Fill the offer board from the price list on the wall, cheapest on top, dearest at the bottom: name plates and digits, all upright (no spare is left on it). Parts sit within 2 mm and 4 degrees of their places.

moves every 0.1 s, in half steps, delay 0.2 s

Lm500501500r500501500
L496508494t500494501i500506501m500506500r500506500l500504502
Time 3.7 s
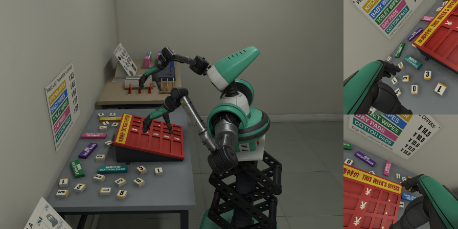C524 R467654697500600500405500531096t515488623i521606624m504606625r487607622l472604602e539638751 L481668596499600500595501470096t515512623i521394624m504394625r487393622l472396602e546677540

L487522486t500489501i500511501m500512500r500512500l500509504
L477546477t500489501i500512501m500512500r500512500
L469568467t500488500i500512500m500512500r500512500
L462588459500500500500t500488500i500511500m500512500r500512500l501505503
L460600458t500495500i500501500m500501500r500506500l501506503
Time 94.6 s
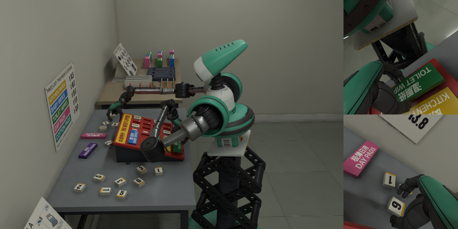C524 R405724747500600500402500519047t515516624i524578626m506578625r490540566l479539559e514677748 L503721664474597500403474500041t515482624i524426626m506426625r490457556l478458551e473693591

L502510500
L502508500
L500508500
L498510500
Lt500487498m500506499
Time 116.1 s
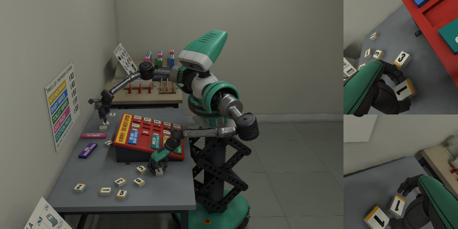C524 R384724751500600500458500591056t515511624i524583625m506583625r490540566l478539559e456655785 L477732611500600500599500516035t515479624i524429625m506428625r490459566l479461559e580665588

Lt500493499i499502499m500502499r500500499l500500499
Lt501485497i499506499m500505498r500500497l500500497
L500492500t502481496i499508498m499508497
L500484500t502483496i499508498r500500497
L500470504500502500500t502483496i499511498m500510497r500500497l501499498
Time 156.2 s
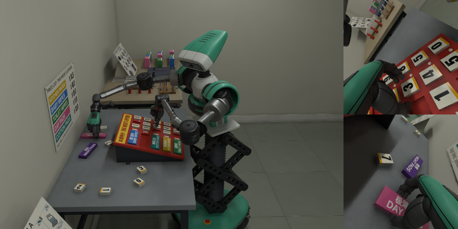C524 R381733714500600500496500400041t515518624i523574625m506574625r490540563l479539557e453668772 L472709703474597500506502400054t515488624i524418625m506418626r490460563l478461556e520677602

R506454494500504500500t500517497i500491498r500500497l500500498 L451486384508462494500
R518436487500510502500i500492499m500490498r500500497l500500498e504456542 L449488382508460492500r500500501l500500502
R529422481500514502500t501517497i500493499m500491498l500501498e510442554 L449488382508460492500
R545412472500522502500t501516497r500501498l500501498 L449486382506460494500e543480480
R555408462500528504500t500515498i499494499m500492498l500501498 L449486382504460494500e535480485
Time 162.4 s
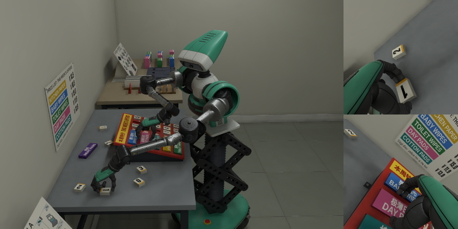C524 R458709656473596507404473502051t515514624i524579625m506580626r490540560l478540554e461658730 L417731572500600500600500497047t515485624i524422625m506422626r490460566l478461560e515675606

R422466557500496494500r500500502l500500502e475446581 Lt500498500i500501500m500502499
R407470568500496492500r500500502e474468599 Lt501490499i500503500m500504499r500500498l501500498
R399476574500496492500r500500502l500500501e476486611 L500498500t502483497i499506499m500507498r500500497
R397480578500494492500r500500502e484494611 L500490500t502481497i499508499m500508498l501500497
R397484580500494492500r500500502 L500482500500502500500t501481496i499510498m500510497r500500497
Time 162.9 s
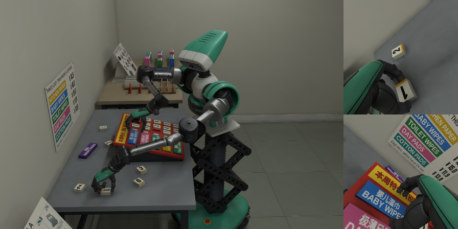C524 R439700669478597506403478499056t515511624i524582625m506582626r490540564l478539559e454647752 L417731572500600500600500497042t515482624i524425625m506425625r490460565l479461559e515676606

R401486584498494494500 L504468506500506500500m500511497r500500497l501500497
R403492588498494494500 L509458516500510500500t501483496m500510497r500500497
R410496592500494492500 L518448537500526502500t501483497r500500497l500500498
R414504596500492492500 L528448561500544504500t501484497i499509499m500509498r500500497l500500498
R422516597498492492500 L541452584500562506500i499508499l500500498
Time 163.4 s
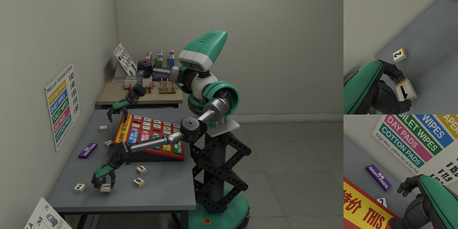C524 R413697692485599504401485493056t515511624i524582625m506582626r490540566l479539560e455649779 L418724574500600500600500491041t515481624i524425625m506426625r490460561l479461555e519674602

R430530599498494492500e525518575 L550454602500574506500r500499498l500499498
R440546600498494492500e527520567 L552454610500580506500t501485498m500508498
R448558600498492490500e529524563 L553454612498582506500i500507499r500499499l500499499
R458568598498492490500e528526555 L553454612498584504500t500486498m500507498r499499499l500499499
R464568590498494492500 L553456612496584504500t500487498
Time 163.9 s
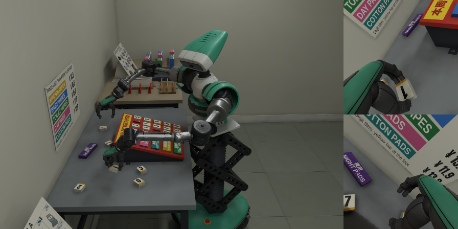C524 R395706718494600502401494487056t515511624i524582625m506582626r490540566l479539560e461655798 L429712599494600499576504435041t515482624i523425625m506426625r491460558l479460552e530674595

R473564571498496496500 L553460614496582506500i499506499r499499499l500499499e488488502
R484556551500496496500 L555468616494582506500t501488498m499506498r500499499e482492507
R493540526500498498500 L555480616492584504500i499505499e473500515
R496524512 L555490616492586504500t501489498m500506499r500498499e465504521
L555502616490584504500t501488498e461506526
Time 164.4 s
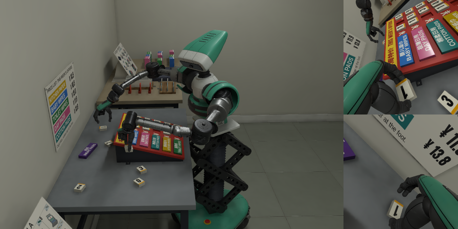C524 R388722737500600500402500482056t515511624i524582625m506582626r490540566l479539560e466660806 L443702629487599499511500401041t515482624i524425625m506426625r490458556l478458551e527673597

R500502500 L555506616490584504500e457506530
L555510618488584504500t501486498i500507499m500507498e451504536
L555512618486584505500e446504544
L555514618486584507500e442500552
L555514616486582507500t501487498i499506499e440476554
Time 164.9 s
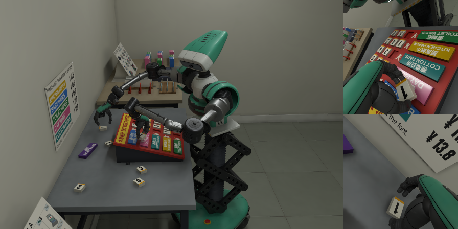C524 R388724737500600500402500482056t515511624i524582625m506582626r490540566l479539560e466661806 L457703659481598499439488422041t515482624i524425625m507426626r490457556l478458551e516674605

L553514612484578505500e438452559
L550516602484574505500e441448566
L539520582486560505500e452460562
L526524561490542504500e466480553
L513522533494524502500
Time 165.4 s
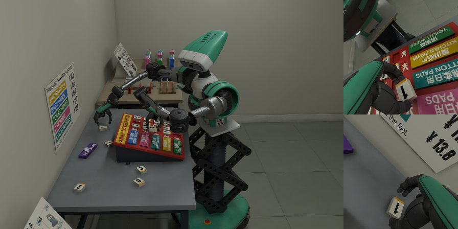C524 R388724737500600500402500482056t515511624i524582625m506582626r490540566l479539560e466661806 L471708688475597500404476484041t515482624i524425625m507426625r490457556l478458551e501664621

L505516514498510500500
hold
L500502500502500500500
hold
hold
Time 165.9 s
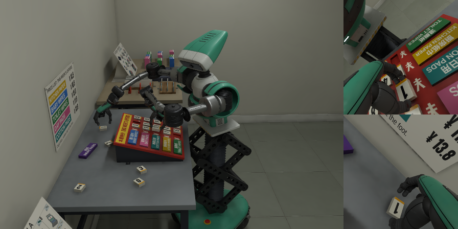C524 R388724737500600500402500482056t515511624i524582625m506582626r490540566l479539560e466661806 L473712694474597500403474500041t515482624i524425625m507426625r490457556l478458551e498665626

L504504506500502500500
L506510510498504502500
L506512510
L504510508
L502510504
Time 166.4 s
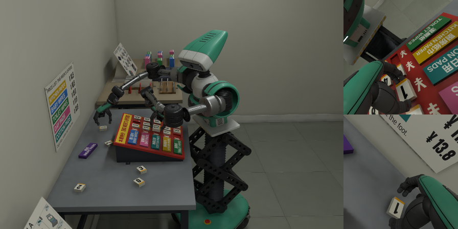C524 R388724737500600500402500482056t515511624i524582625m506582626r490540566l479539560e466661806 L473714696473596500404473502041t515482624i524425625m507426625r490457556l478458551e498665627

L500510502
L498510502
L498508500
L498506500
hold
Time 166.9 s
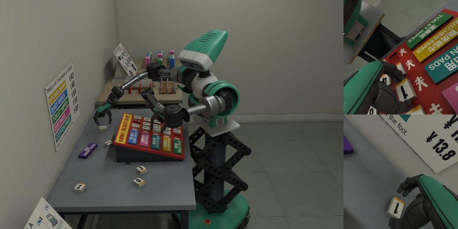C524 R388724737500600500402500482056t515511624i524582625m506582626r490540566l479539560e466661806 L474717697473596500404473502041t515482624i524425625m507426625r490457556l478458551e498667627

hold
hold
R490514512500502500500 Lt501494499i500503499m500503499
R483528523500504500500 L498498500t500501500i500501500m500501500
R485536519 Li500499500m500499500
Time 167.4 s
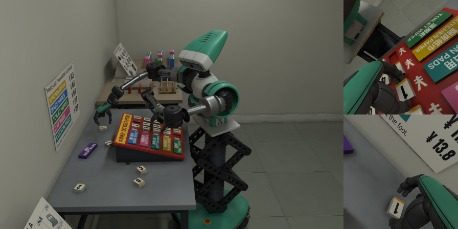C524 R387725738500600500402500482056t515511624i524582625m506582626r490540566l479539560e466661806 L473717697473596500404473502042t515482624i524425625m507426625r490457556l478458551e498667627

R492534508t500503500i500497500m500497500 L500496500t500501500i500498500m500498500
R498526502t500505500i500495500m500495500 L500494498t500502500i500498500m500498500
R500516502m500494500 L502490498i500498500m500498500
R500506500t500505500i500495500m500494500 L504488500t500502500
Rt500504500i500495500m500495500 L506486502m500498500r500501501l500500501
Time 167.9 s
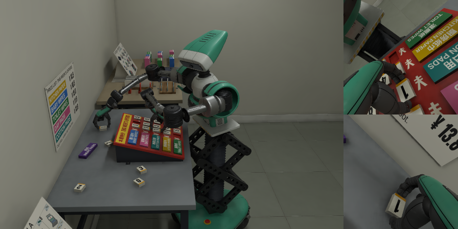C524 R385733741500600500401500483048t515515624i524578625m506578626r490540566l479539560e466664805 L473716696473596500404473502047t515485624i524423625m507423626r490457556l478458551e498666627

Rt500504500 L506484500m500499500r500502504l500501504
Ri499499500m500498499 L502482494500496498500t500502500i500497500m500497500r500501503l500501503
Rt501511498i499497499m500495498r500500498l500500498 L493476480504488498500t500504500i500495500m500496500r500502506l501502505
Rt502518497i499493499m500492497r500500497l501500497 L485472465506478498500r500501504l500501503
R500492500t502519496i499492498m500491497 L469476437510462496500t500502500r500500504l500500503e530492449
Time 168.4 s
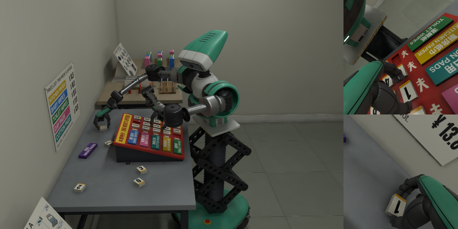C524 R385733741500600500401500483043t515517625i524575625m506574625r490540566l479539559e465664805 L473711695474597500403474498053t515487624i524419625m507419626r490459560l478460554e498665625

R502482500t501519496i499490498m500489497r500500497l501501497 L453482414512448494500r500499503l500500502e541496436
R504466498500498500500r500500497 L446486396514438493500r500500502e551504432
R508450496500494500500t501518497i499491499l500500498 L446488390514434491500r500500502l501500501e555508436
R522432493500486502500m499490498r500500497l500500498 L447490384514430491500r500501501l501500501e556506442
R538418488500476502500 L451492384514428491500r500501501e556504448
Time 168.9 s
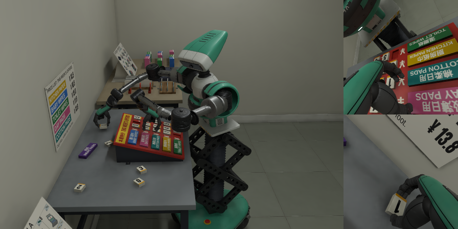C524 R385727740500600500402500482041t515518624i523574625m507574625r490540561l479540555e466662807 L462706672480598500415482451057t515489624i524417625m507418626r490459565l478460558e510665609

R553408484500462502500t500516497i500492499m500491498r500501497l500501498 L459492382512426494500e556502452
R567404477502452504500t500515497i500493499m500492498l500501498 L467494379510424494500l500501501e560502456
R577412475502446504500t500513498i500494499m500493498 L477498377510424492500e560502460
R585424471502440504500t500512498r499501498l500501498 L487502374508424492500
R595448468502434504500t500511498i499495499m500494498 L497512376506424492500
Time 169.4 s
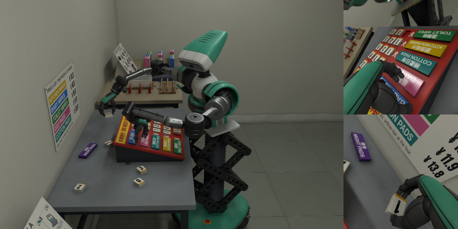C524 R400704735496600500414497449041t515518624i524574625m506574626r490541558l479541552e474657815 L452705640488599500465496406057t515489624i524417625m507418626r490460566l479461559e525666597

R603468464504428506500r500501499 L503522378506424492500
R611490462506422506500r500502499 L511534381504426492500
R614502459506418506500t501513498 L517540385502428492500e571500477
R616510459508418506500t501515497i500494499m499493498 L522544389502432494500e567498481
R616514459508418506500 L524546399502438494500e557500486
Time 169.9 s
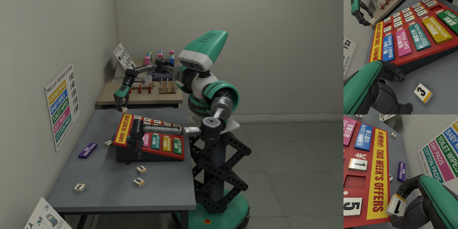C524 R427697726490599501465497406042t514517624i524574625m506573625r490543556l478542551e480657821 L454711608496600500534501406057t515489624i524417625m507418626r490460566l479461560e543667589

R618522459510418504500e481498485 L521548421500452494500
R616528459512418504500t501515498e471492475 L516544445498466496500
R616530459512418506500 L509532470498480500500
R618532459512418506500 L506524488
R618532459514418505500 L502512498500498500500
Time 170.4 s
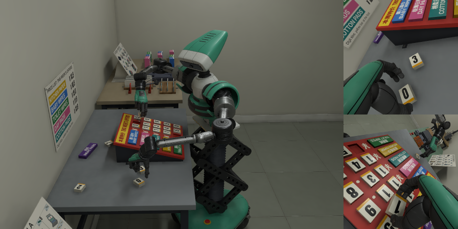C524 R457702715483599500538507408041t514517624i524574625m506574625r490543556l478542551e475656816 L459723589500600500568500427057t515489624i524417625m507418626r490460566l479461560e553668587

R616532459516420505500e435490417
R616532459516420505500e434486395
R614532459516422505500t501514498
R609534464516428505500 L500498500
R597536468516436505500t501513498
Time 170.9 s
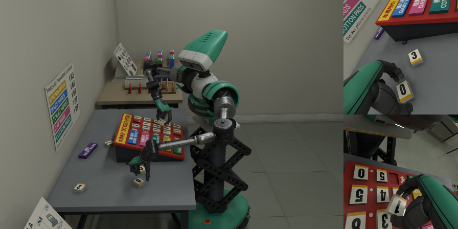C524 R488711704477597500589521459041t514517624i524574625m506574625r490543556l478542551e458654791 L459724588500600500569500427057t515489624i524417625m507418626r490460566l479461560e553668587

R569536475512452502500
R541534484506468500500i499495499e491508428
R518528493502484500500m500494499
R504518498500494500500
R500508500
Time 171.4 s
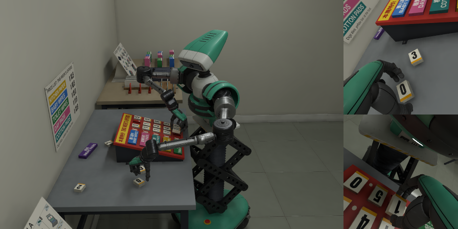C524 R503720698474597500597526499041t514517624i523574625m506574625r490543556l478542551e452656767 L459725588500600500569500427057t515489624i524417625m507418626r490460566l479461560e553669587

hold
hold
R504508500500498502500
R506514498
R504514496
R502512496
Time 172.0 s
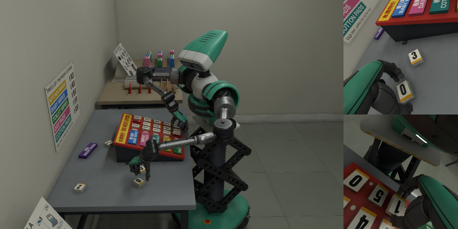C524 R504722698474596500596526501042t514517624i523574625m506574626r490543556l478542551e452657765 L459724588500600500569500427057t515489624i524417625m507418626r490460566l479461560e553669587

R502510496
R502510496
R498510500
R496508502
hold
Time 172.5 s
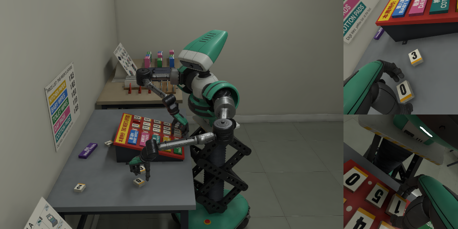C524 R504726697473596500596527501041t514517624i523574625m506573626r490543556l478542551e452659764 L459724588500600500569500427057t515489624i524417625m507418626r490460566l479461560e553669587

R500502500
hold
hold
Rt500510499i500496500m500495499 L486510499500502500500
R500498500t500504500i500499500m500498500 L474522497
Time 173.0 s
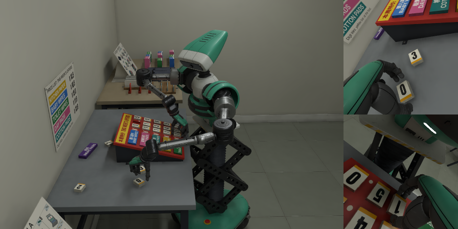C524 R504727697474596500596526501041t514517624i523574625m506573626r490543556l478542551e452659764 L459724588500600500569500427057t515489624i524417625m507418626r490460566l479461560e553669587

Rt500499500i500501500m500501500 L476528499500502500500
Rt500499500i500501500m500501500 L488526498498502500500t500497500i500503500m500503500
R502494500t500498500i500502500m500502500 L496520500t500495500i500505500m500505500
R502490500t500498500i500503500m500502500 L500514500i500505500m500505500
R504488502t500497500i500503500m500503500 L502508500t500496500i500505500m500506500
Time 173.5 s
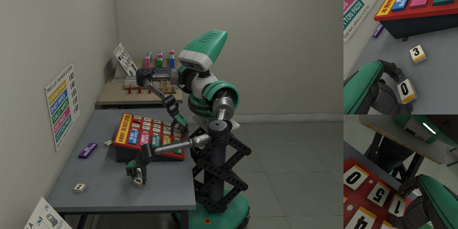C524 R504726697474596500596526501045t514515625i524575625m506575626r490543556l478542551e452659764 L454730588500600500567500426054t515488624i524418625m507419626r490460566l479461560e547671589

R504486502t500498500m500504500r500499502l500499501 Lt500496500i500505500m500505500
R504482502t501500500r500496503l501497503 Lt500496500i500505500
R500478502t501499500i500502500m500503499r500498506l501498505 Lt500499500i499500500m500501500
R492470510498508498500t501498500i500504500m500503499r500499504 L500498500t500492499i499503500m499504499r500500499l500500499
R479462523496516498500t500498500r500500503l500500502 L500496500t501485498i499506499m499507498r500500497l501500497
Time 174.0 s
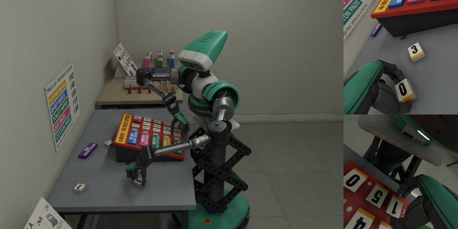C524 R505722698473596500596527501051t515513625i524578625m506580626r490540558l479540553e452657765 L454732588500600500567500426044t515484625i524425625m507425626r490460566l479461560e547672589

R452460542494530496500r500500502l500500503e514484602 L500490500t501481496i499509498m499509497
R428460557490544494500r500500502e534488639 L500480502m500509497r500500497l501499497
R413464568488554492500r500500502l500500503e555502662 L500468508i499510498m500510497r500500497l501499497
R405466574488558492500r500500502e576508659 L499454518500498502500
R401472578490560490500r500500502e592510642 L498448538500492502500i500509499r500500497l500500498
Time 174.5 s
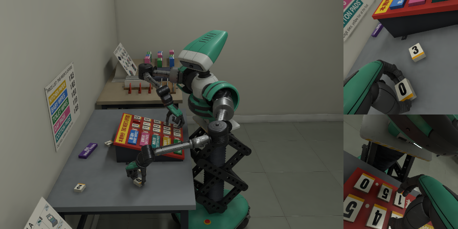C524 R493712707477597500594522473056t515511625i524582625m506582625r490540563l478539558e459655794 L454729588500600500567500426041t515482624i523426625m506426625r490460563l479461556e548670588

R399474578490560490500r500500502 L494436562500486504500t500483497m500509498r500500497l500500498
R399478578492562492500l501500501 L496438588502482504500l500500498
R397480580494562492500 L494440604502480506500
R397482580494562492500 L492442612502480508500t501485498i499507499r500499498l500499499
R397486578494562492500 L493446616502478508500t501486498m500508498l500499499
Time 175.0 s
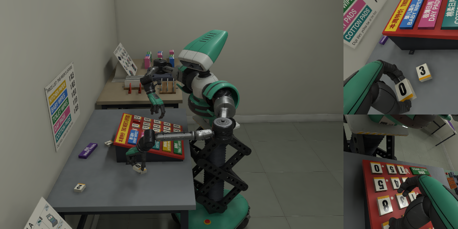C524 R467706728485599499566510426056t515511625i524582625m506582625r490540566l479539559e484658824 L453714604497600500575502434041t515482624i524426625m506426625r490460558l479460553e554666587

R399490578494562492500 L493456620502476508500t501487498i499506499m500507498
R399494578496562492500 L493466622502476508500t501488498r499499499l500499499e476486503
R397502578498562492500 L493480626504476508500i500505499r499498499e462488506
R397510576498562492500 L493488628504476508500m499506498
R405516572498560492500 L493496630504476508500t501489498
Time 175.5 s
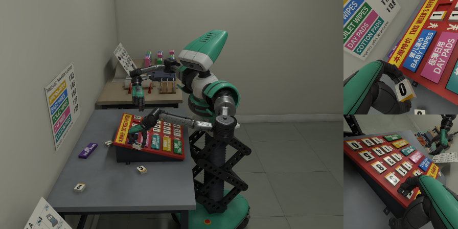C524 R441703749494600500515501401056t515511625i524582625m506582625r490540566l479539560e496660831 L451702635490599499587509451041t515483624i524426625m507426625r490459557l478459551e551663587

R414516563500554494500 L493496628504474508500t501488498i499505499r500499499
R434514549500540496500 L493498628504474508500t502487498i499506499
R457510532500526498500 L493498628504474508500t502485498m500507498e392506552
R479506515502514500500 L493498630504476508500t501484497i499507499m500508498e387504567
L493496628504476508500e387506583
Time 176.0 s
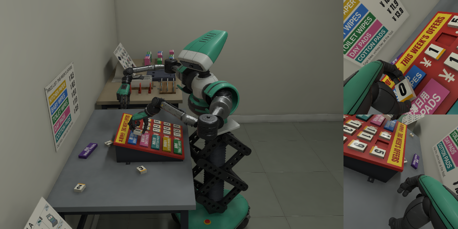C524 R420707766501600499469499405056t515511625i524582625m506582625r490540566l479539560e496660831 L449702670483599500595516472041t515483624i524426625m506427625r490457556l478458551e527665596

L493500624506476508500e394510596
R500498498 L493502618506476508500e408510602
L494508598504480508500e430510593
L495512572502486506500t501486498
L496516540
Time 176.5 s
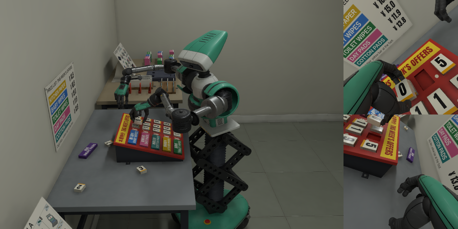C524 R418707767500600500465500406056t515511625i524582625m506582625r490540566l479539560e496660830 L446702703476597500597524494041t515482624i523426625m506427625r490457556l478458551e502667620

L495512516502498502500
L498508504
L500502500
Lt500486498i500506499m500507499
hold
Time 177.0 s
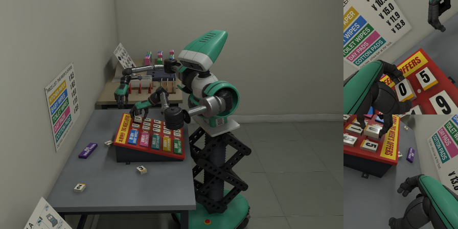C524 R418707767500600500465500406056t515511625i524582625m506582625r490540566l479539560e496660830 L445705710474597500597526499041t515483624i523426625m506427625r490457556l478458551e498669626

L500500500
L496502498500504502500t500487498m500507498
L494506494502506502500t500488498m500506498
L492508492i499505499
L494508494t501489498
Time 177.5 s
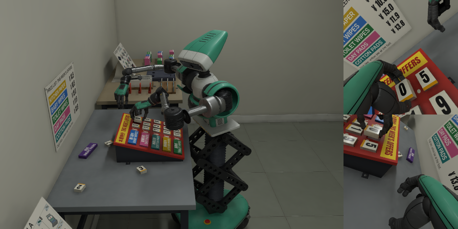C524 R418707767500600500465500406056t515511625i524582625m506582625r490540566l479539560e496660830 L444705710473596501596527498041t515483624i524426625m506427626r490457556l478458551e499669625

L494508496
L494508498t501487498
L496508498t501486498i500506499m500507498
L500506500t501484498i500507499
L500504500
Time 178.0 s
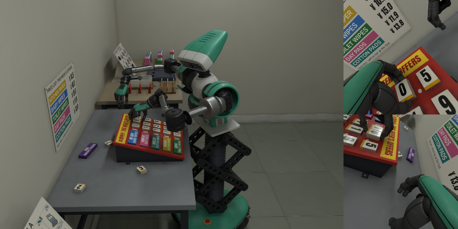C524 R418707767500600500465500406056t515511625i524582625m506582625r490540566l479539560e496660830 L443708709473596502596527497041t515483624i523426625m506427626r490457556l478458551e500670624

Lt501485498
hold
Lt501487498i499506499
Lt501491499i499504500m499505499
Lt500497500i500501500m500502500
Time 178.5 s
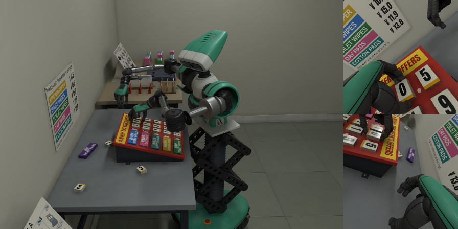C524 R418707767500600500465500406056t515511625i524582625m506582625r490540566l479539560e496660830 L442708709473596502596527497041t515483624i524426625m507426626r490457556l478458551e500671624

Lt500501500i500499500m500499500
L502500500t500501500
Lt500501500i500498500m500498500
Lt500502500i500498500m500497500
Lt500504500i500496500m500496500
Lt500503500m500495500
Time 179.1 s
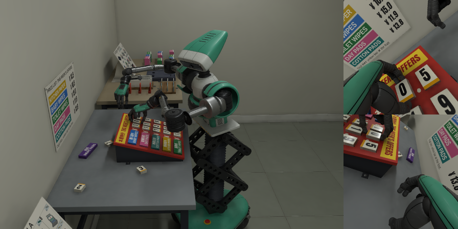C524 R418707767500600500465500406056t515511625i524582625m506582625r490540566l479539560e496660830 L443708709473596502596527497045t515485625i524424626m507425626r490457556l478458551e500671624

Lm500497500
Lm500499500
hold
Lt500503500
L502498500
L502494500m500501500
L504490500
